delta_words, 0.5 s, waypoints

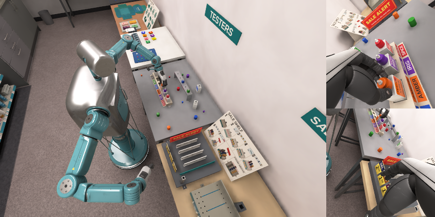R -116 926 166, 0 100 0, 43 0 91, 96, tips 15 -12 123, 21 106 124, 4 106 125. L -25 1019 963, 0 100 1, -61 -1 79, 19, tips 16 -30 124, 24 -64 125, 6 -63 125. Base. Camera 1114, -2 83 56, 100 2 0

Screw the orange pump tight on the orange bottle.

R right 0 tipaway 0 L near 2 cw 57 close 15t501485495i499508497m501506498
